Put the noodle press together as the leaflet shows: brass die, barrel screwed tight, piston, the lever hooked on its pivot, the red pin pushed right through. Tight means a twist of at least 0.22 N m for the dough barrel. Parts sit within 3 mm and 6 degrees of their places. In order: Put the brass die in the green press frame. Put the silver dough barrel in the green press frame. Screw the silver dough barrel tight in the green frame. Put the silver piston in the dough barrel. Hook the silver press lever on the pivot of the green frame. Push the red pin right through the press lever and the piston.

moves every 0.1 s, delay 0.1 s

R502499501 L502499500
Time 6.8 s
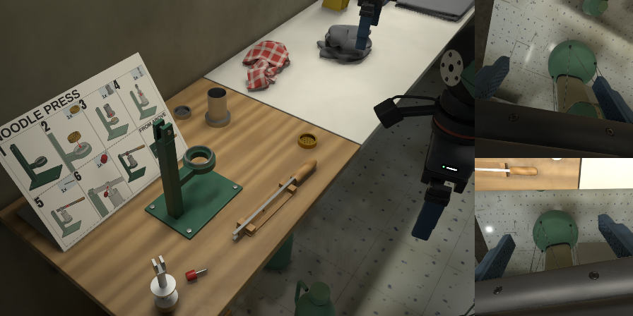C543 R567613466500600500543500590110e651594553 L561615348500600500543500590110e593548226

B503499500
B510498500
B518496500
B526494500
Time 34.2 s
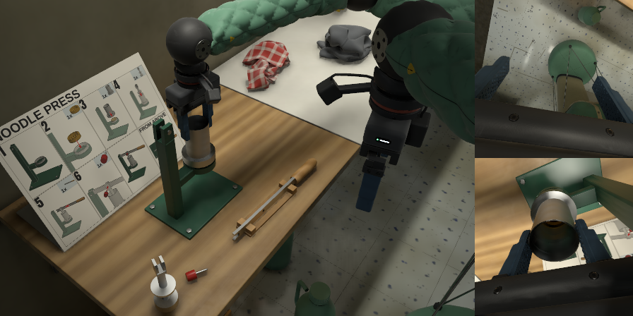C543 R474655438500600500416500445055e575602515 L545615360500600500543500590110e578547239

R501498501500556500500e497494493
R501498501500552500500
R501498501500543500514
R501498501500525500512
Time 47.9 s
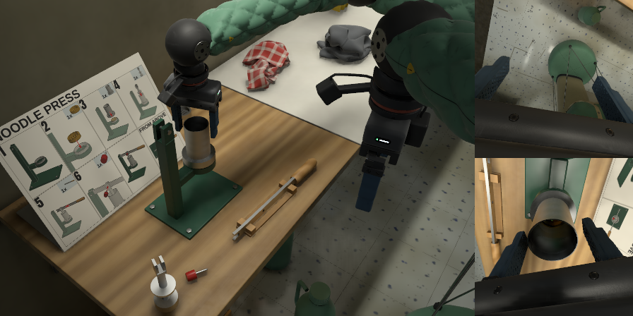C543 R474656438500600500405500530072e576600514 L545615360500600500543500590110e578547239

R502482500
R503477499
R505476497500498500500
R513481488500496500500
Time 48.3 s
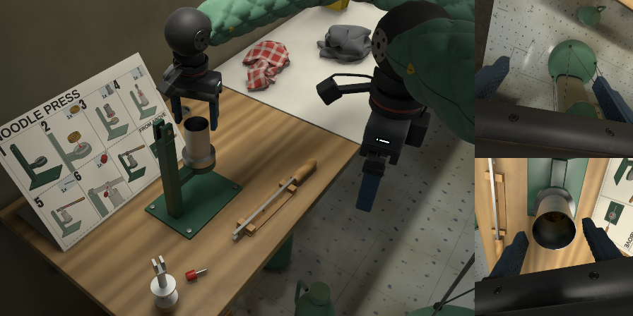C543 R475648437500600500404500530072e576596513 L545615360500600500543500590110e578547238

R521487478500494500472
R527493467500491500500
R528497459500488500500
R519502452500486500500
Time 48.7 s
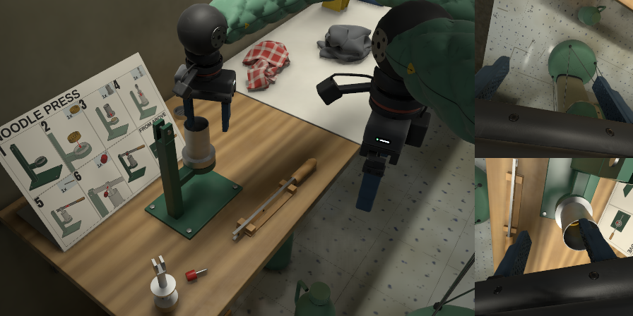C543 R484645424500600501401500517043e575594512 L545615360500600500543500590110e578547238

R506506450499485500500
R493509450499485500500
R485511452500485500500
R481512452500485500500
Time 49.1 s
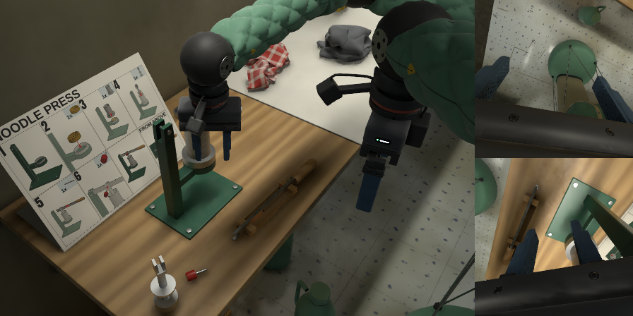C543 R482649402500600500400500495044e567596496 L545615360500600500543500590110e578547239

R479512454500486500500
R478511456500486500500
R477512456499486501500
R477513457499486501500
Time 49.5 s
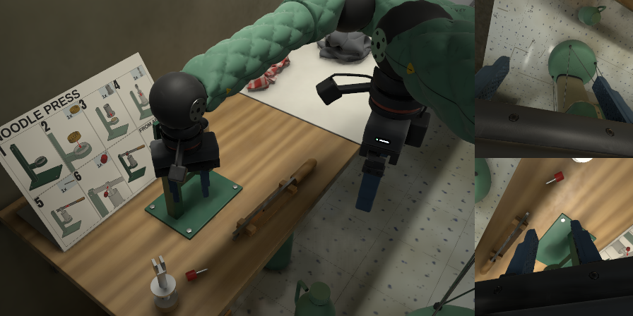C543 R472654383501600500403501474044e559601475 L545615360500600500543500590110e578547239

R477514458500486501500
R477516460500487501500
R480516466500489501500
R487516477500493501500
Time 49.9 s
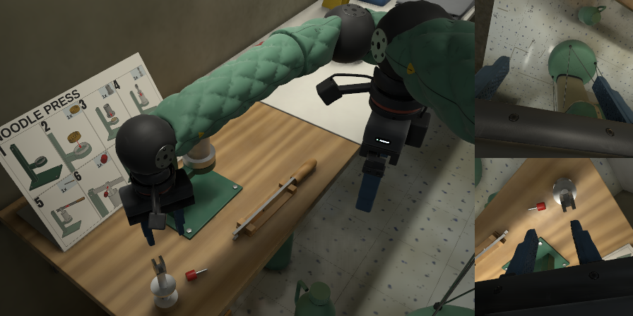C543 R462662365501600500410501456044e555607451 L545615360500600500543500590110e578547239

R495513490500497502500
R499507499
hold
hold
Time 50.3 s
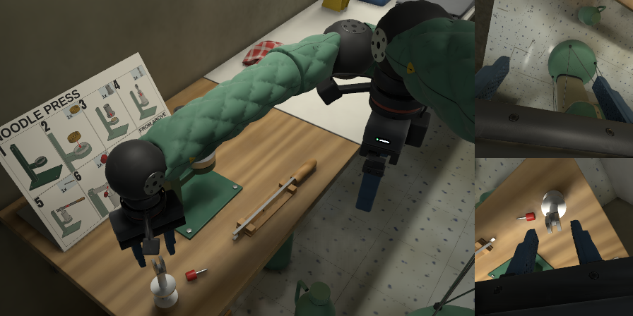C543 R460666363500600500412500453044e555609448 L545614360500600500543500590110e578546240

hold
hold
hold
R502505501499499500500
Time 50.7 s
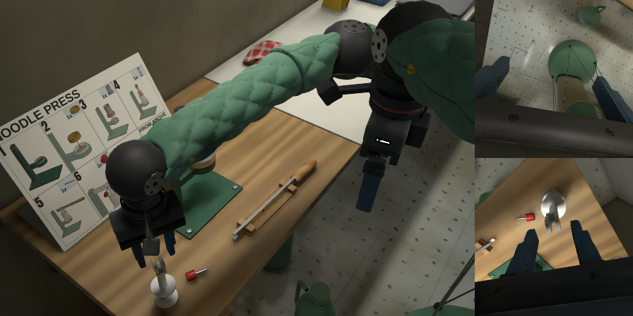C543 R460666362500600500412500453044e555609447 L545615360500600500543500590110e578547239

R502512501
R502517501
R502517500
R502512500
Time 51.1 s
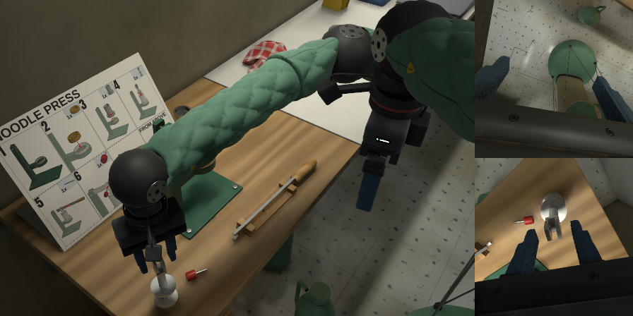C543 R460673363500600499412500453044e555613448 L545615360500600500543500590110e578546239

R502505500
hold
hold
R501499501500500500466
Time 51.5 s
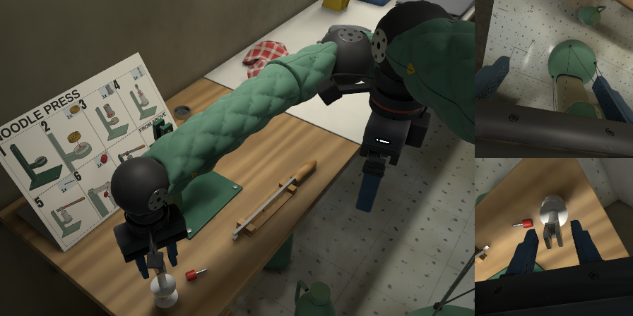C543 R460675362500600500412500453044e554614448 L545615360500600500543500590110e578546239

R501499501
hold
hold
hold
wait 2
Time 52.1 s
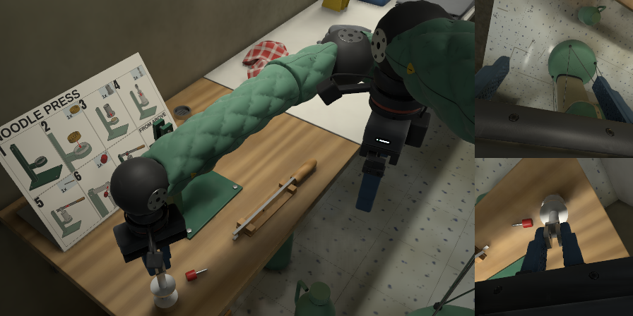C543 R460675363500600500412500453019e554614448 L545615360500600500543500590110e578546239

hold
R502497501
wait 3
R502490501
R503480503500498500500
R506470512500490500500
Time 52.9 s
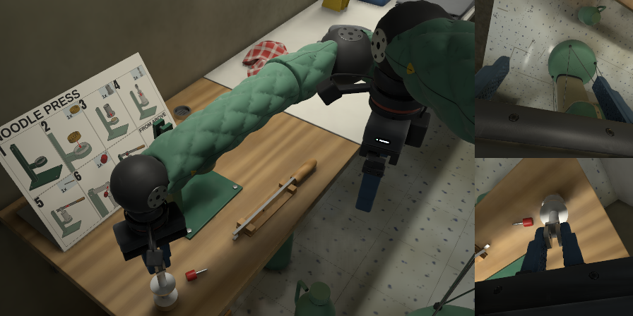C543 R460671363500600500412500452019e555612449 L545615360500600500543500590110e578546239

R509463522500482500500
R512460530500476500500
R514459534500472500500
R515460535500471500500
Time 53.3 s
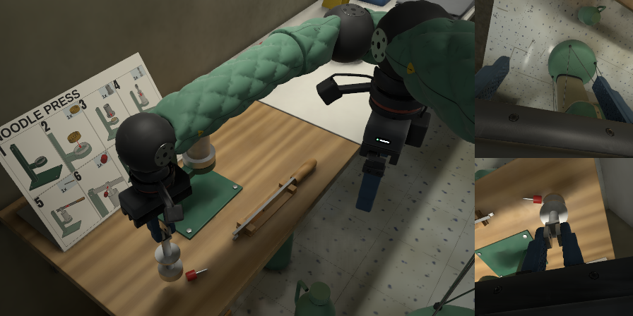C543 R464656374500600500433500426019e557603462 L545615360500600500543500590110e578546239

R515460536500470500500
R516461536500470500500
R516460537500470499500
R516460538500470499500
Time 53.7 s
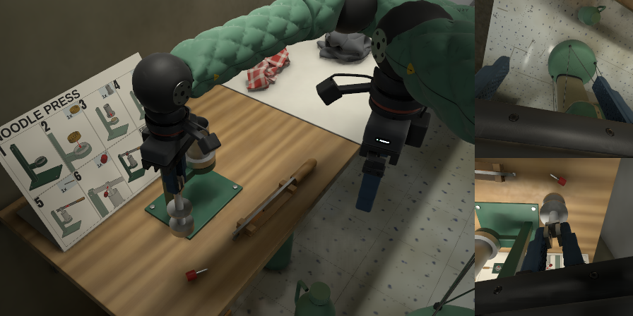C543 R471640389500600500471500404019e561596478 L545615360500600500543500590110e578547239

R515462537500470500500
R515461538500469500500
R514462538500470500500
R512463540500469500500
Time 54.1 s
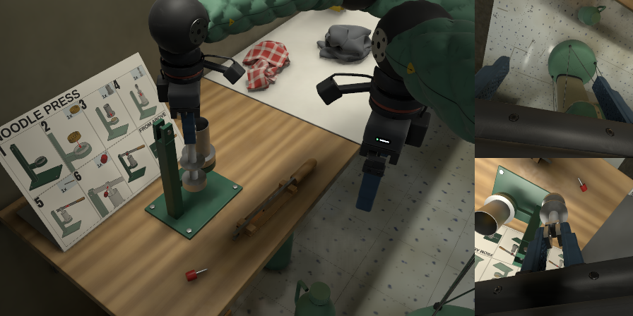C543 R476624405500600500516500401019e567589492 L545615360500600500543500590110e578547239

R510466543500468500500
R504471545500468500500e512488519
R498477548500468500500e512486517
R493487547500470500500e508494513
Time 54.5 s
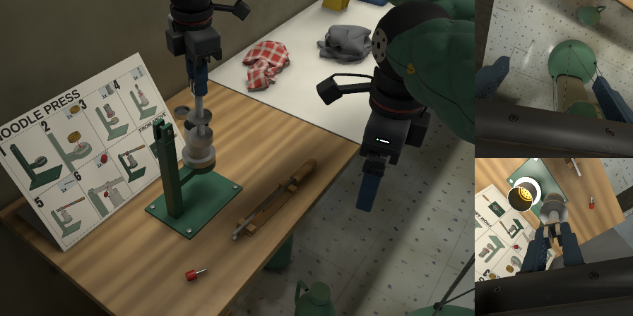C543 R478613424500600500560500420019e574583503 L545615360500600500543500590110e578547239

R490498542500475500500
R492507529500483500500
R496509515500491500500
R499506505
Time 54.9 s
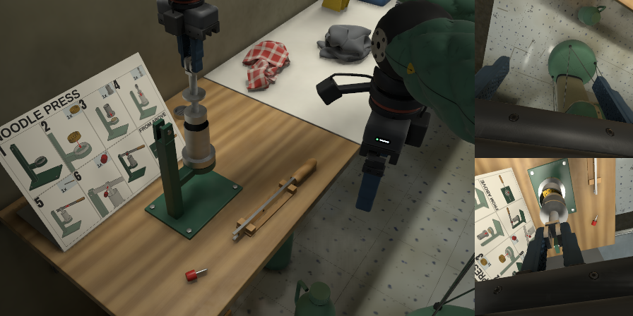C543 R474615437500600500579500438019e576586508 L545615360500600500543500590110e578548238

hold
hold
hold
R502501501500500500500
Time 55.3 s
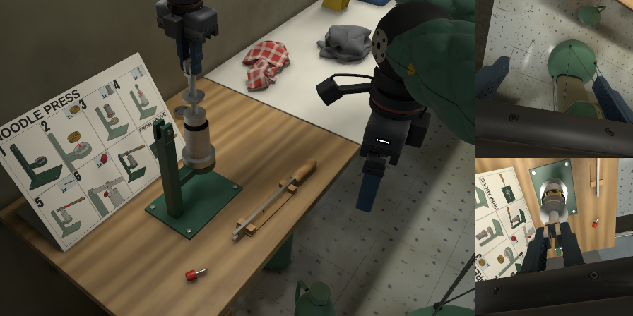C543 R474615437500600500579500438019e576586509 L546615360500600500543500590110e578548239

R501506501500499499500
R501509501
R501512501
R502518501
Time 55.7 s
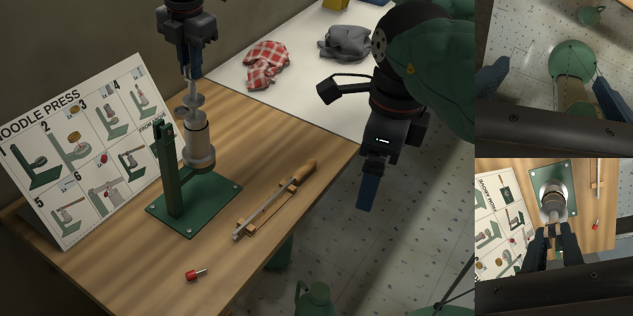C543 R474620438501600501579499439019e576588509 L545615360500600500543500590110e578547239

R502524500
R502527500
R502528501
R502525501
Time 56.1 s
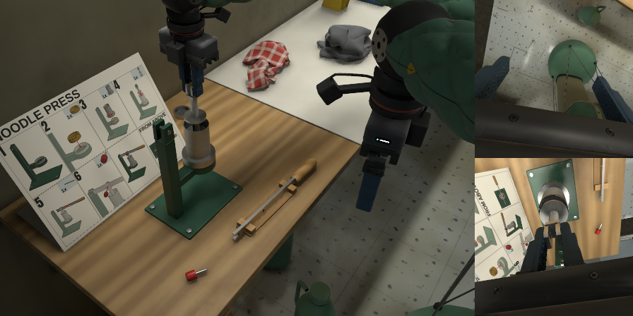C543 R474632438501600501579500439019e575594511 L545615360500600500543500590110e578547239

R502520500
R502512500
R502506500
R502501500
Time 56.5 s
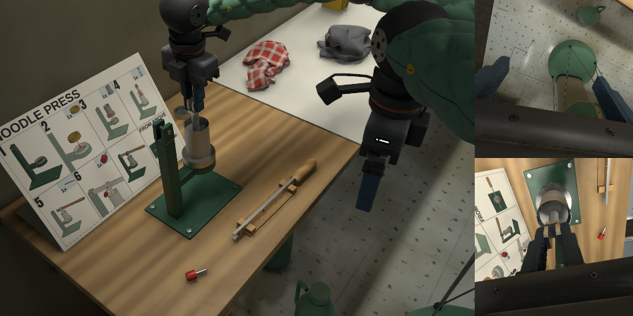C543 R474639437501600501579499439019e575598512 L545615360500600500543500590110e578548238

hold
hold
R501498501500500500517
hold
hold
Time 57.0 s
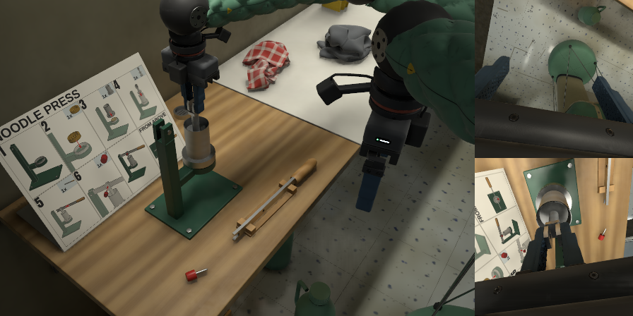C543 R474639438501600501579499439027e575598512 L545615360500600500543500590110e578548239

hold
R502497500
R502491500
R502484501
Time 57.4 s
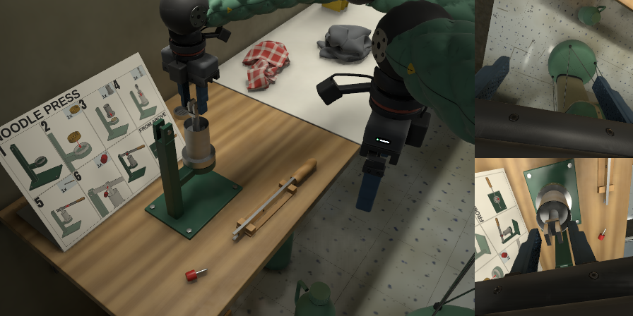C543 R474638437501600501579499439036e575598512 L545615360500600500543500590110e578548239

R503478502
R506478503500501500500
R516485509500503500500
R526495514500504500503
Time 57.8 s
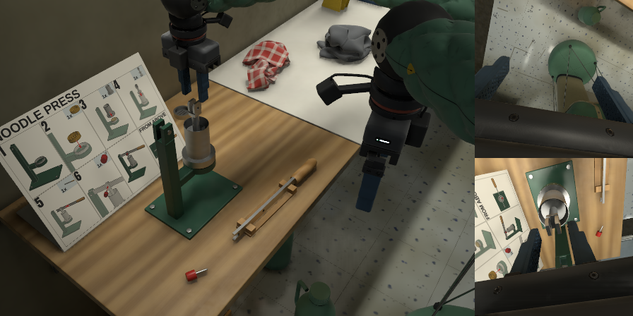C543 R477630439501600501578500438036e577594514 L545615360500600500543500590110e578547239

R534509513500503501500
R538522506500502501500
R535532498499502500495
R531537491
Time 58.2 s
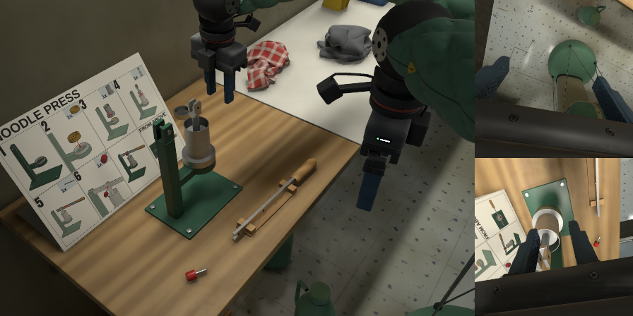C543 R491639442500600501576501435034e584598526 L546614360500600500543500590110e578548238

R530542488
R528542487e502520507
R527541488e501519505
R527541488e499524503
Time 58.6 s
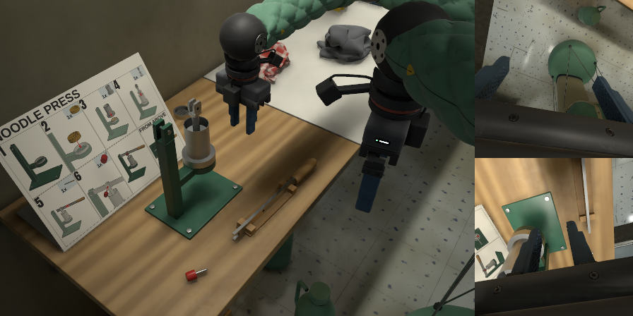C543 R502657436500600500575500434034e586606531 L545615360500600500543500590110e578548238

R526543488
R525543488
R523544489
R521543489
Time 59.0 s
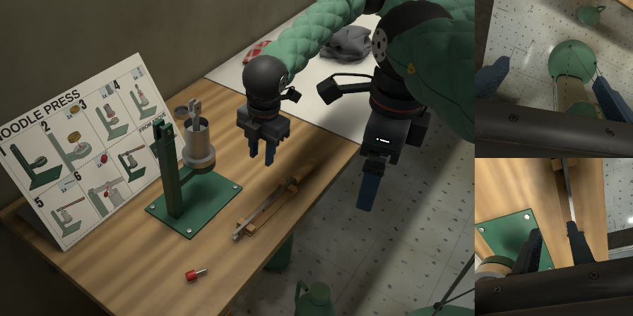C543 R512676431500600500575500434034e587616533 L545615360500600500543500590110e578548238

R519542491
R515539493
R508528497
R505518499
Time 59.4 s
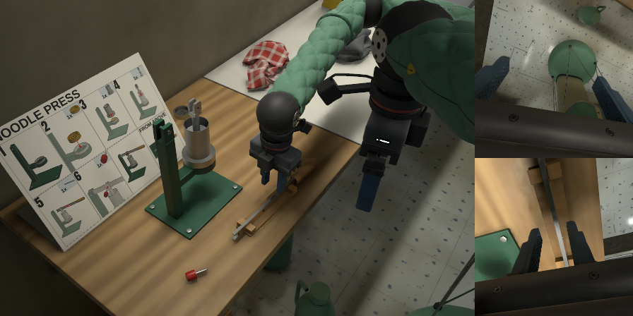C543 R518693428501600500575500434034e587626533 L545615360500600500543500590110e578548238

R502508500
hold
hold
hold
R501505501500500501500
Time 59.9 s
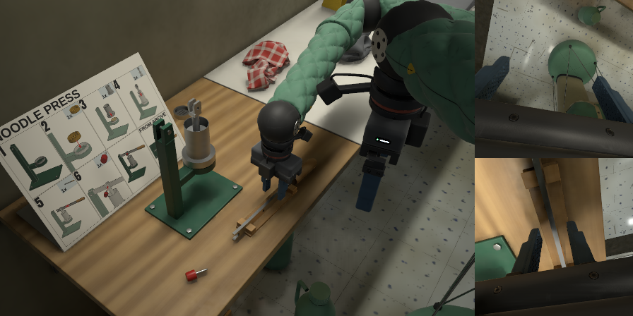C543 R518695428501600500575500434034e587627533 L545615360500600500543500590110e578548238

R501511501
R501515501
R501514500
R501510500e498507497
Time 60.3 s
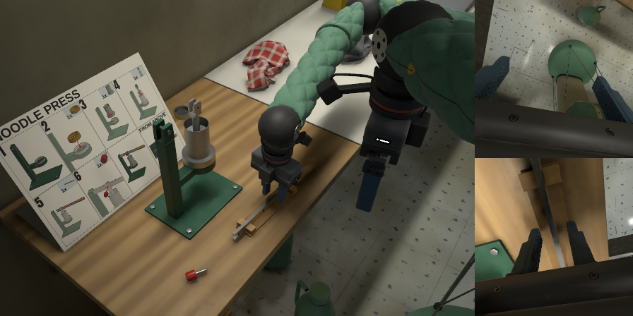C543 R518701428500600500575500434034e587630532 L545615360500600500543500590110e578548239

R501504500e497502496
hold
hold
R501499501500500500466
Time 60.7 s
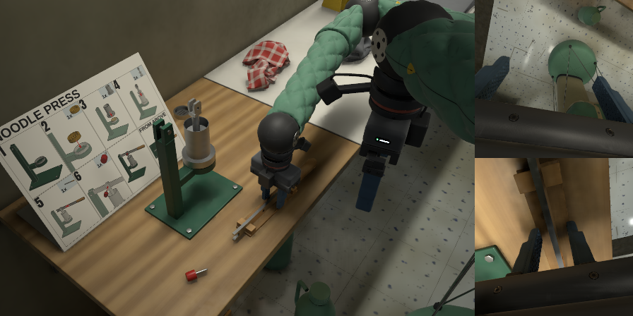C543 R518703428500600500575500434034e587630532 L545615360500600500543500590110e578548238

hold
hold
hold
hold
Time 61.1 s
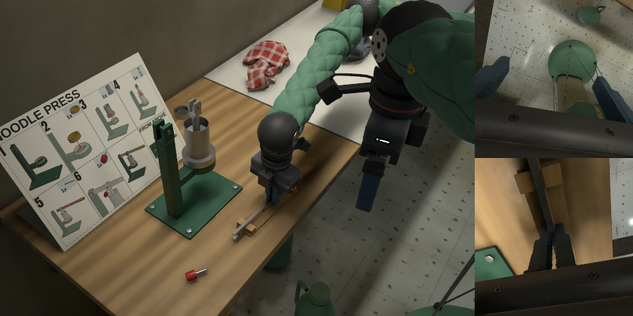C543 R518703428500600500575500434006e587630532 L545615360500600500543500590110e578548239

hold
R502490500
R501480501
R499466502
R497455503
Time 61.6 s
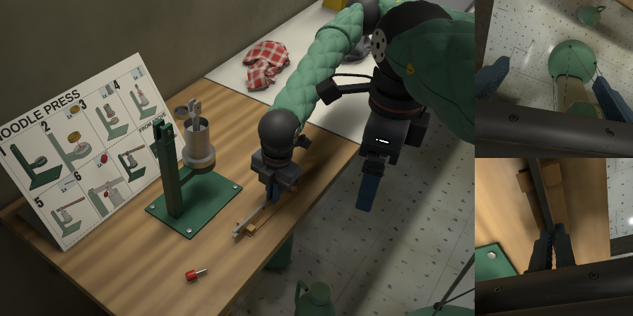C543 R518698428500600500575500434006e587627533 L545615360500600500543500590110e578548238

R493448506500499500500
R489446509
R486446511501499499500
R485447512501498499500
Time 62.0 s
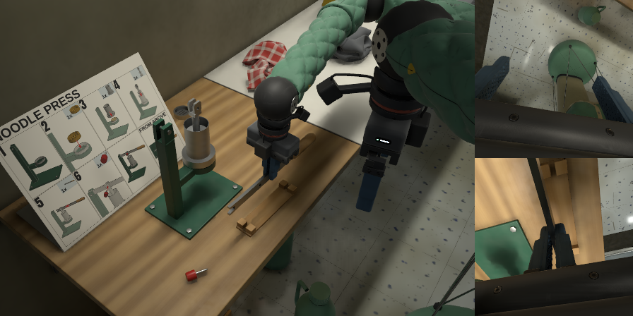C543 R514677431499600499576500435006e588616533 L545615360500600500543500590110e578548238

R484448512
R482447514500499500500e498474494
R482448514
R481448515500499500500
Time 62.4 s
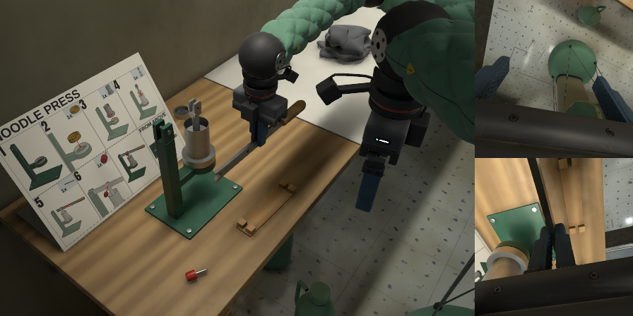C543 R506655436500600500578500437006e588604532 L545615360500600500543500590110e578548238

R481450514501498500500
R479449516
R476454517
R471459518500499500500
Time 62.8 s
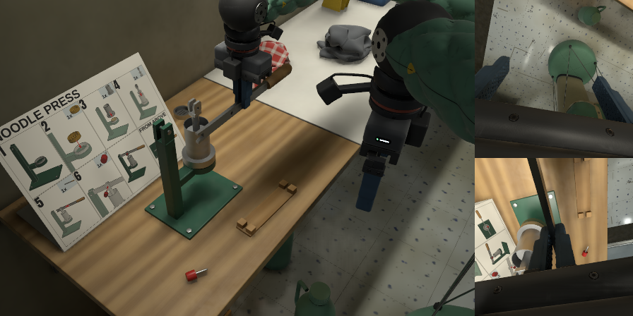C543 R497635443500600500579500438006e587595529 L545615360500600500543500590110e578548238

R470472517
R474487515
R484502510
R493512505
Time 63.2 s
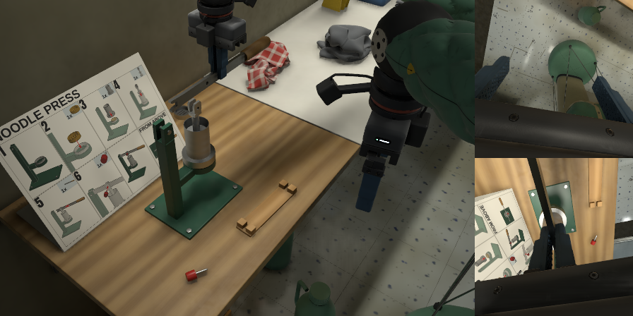C543 R485626449500600499579499439006e584593525 L545615360500600500543500590110e578548238

R500514502
R502509501
R502503501
hold
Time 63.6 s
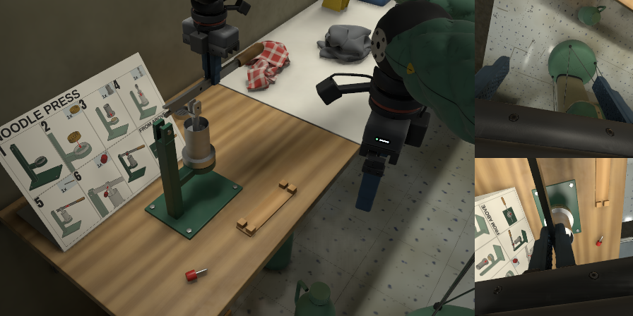C543 R484631450500600499579500439006e584595525 L545615360500600500543500590110e578548238

hold
hold
R502500500501501500500
R502502500502501499500
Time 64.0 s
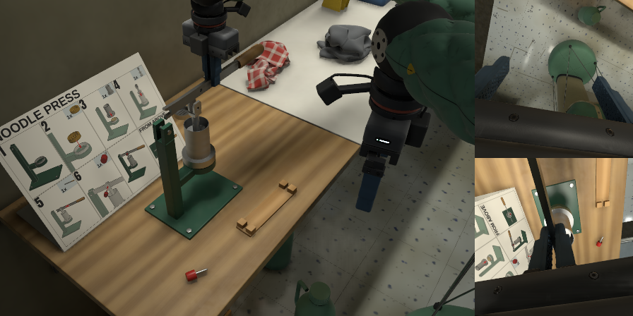C543 R483632450500600500579500439006e584595525 L545615360500600500543500590110e578548238

R502503500
R502503500
R502503501
R502503501
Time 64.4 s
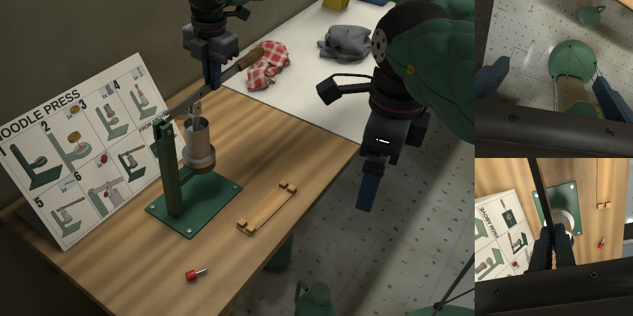C543 R484634450501600501579500438006e584596525 L545615360500600500543500590110e578548238

R502503501
R502503500
R501503500
R501503500
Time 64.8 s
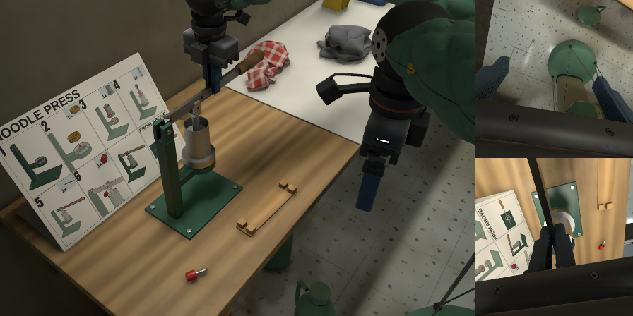C543 R483637449501600501579500438006e584597525 L545615360500600500543500590110e578548238

R502503501
R502503501
R501503500
R500502499
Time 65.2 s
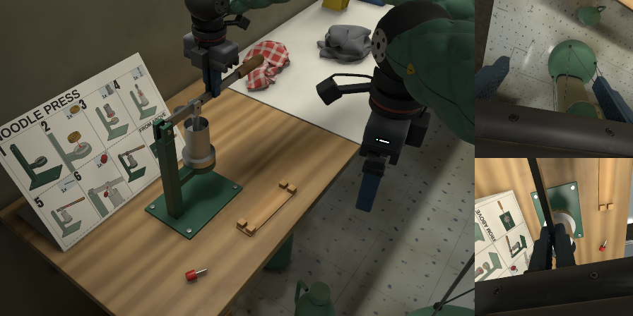C543 R483639449501600501579500438006e583599525 L545615360500600500543500590110e578548238

R500500498
R499499497
R498498496
R498498496
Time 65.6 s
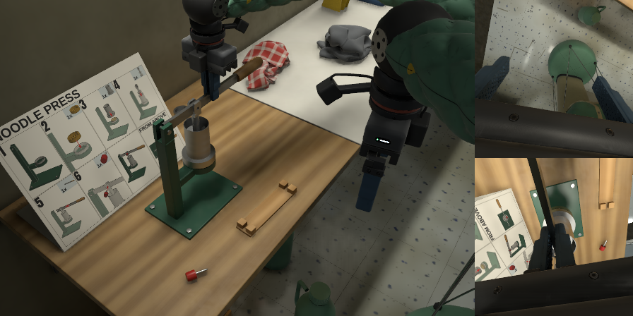C543 R482639448501600501579500438006e582599524 L545615360500600500543500590110e578548238

R499498496
R499498496
R499498496
R498498496
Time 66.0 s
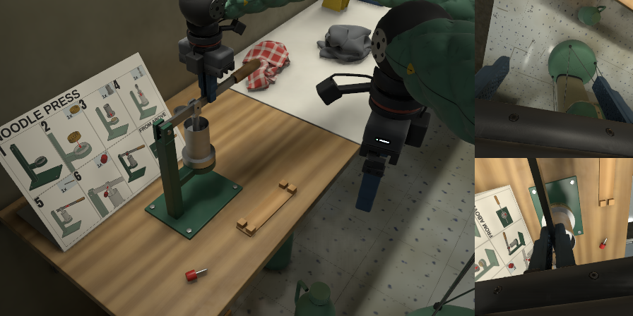C543 R481639446500600500579500438006e581599522 L545615360500600500543500590110e578548238

R498498497
R502498500
R502498501
hold
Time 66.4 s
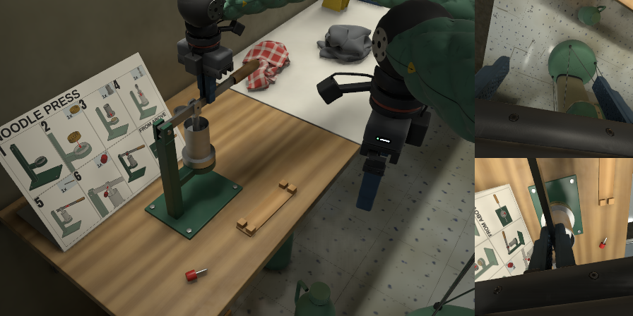C543 R481640446500600501579500438006e581599522 L545615360500600500543500590110e578548238

hold
hold
hold
R502499500500500500519
hold
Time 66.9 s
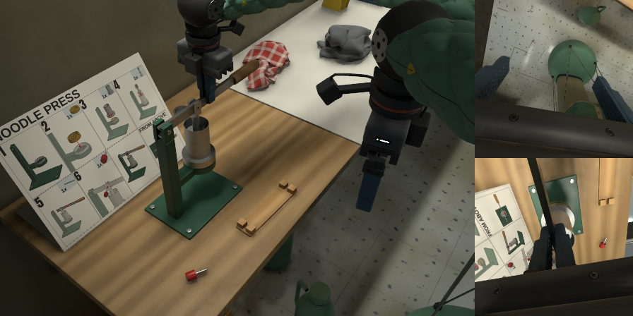C543 R481640446500600500579500438006e581599522 L545615360500600500543500590110e578548238

hold
hold
R501498501
R501491501
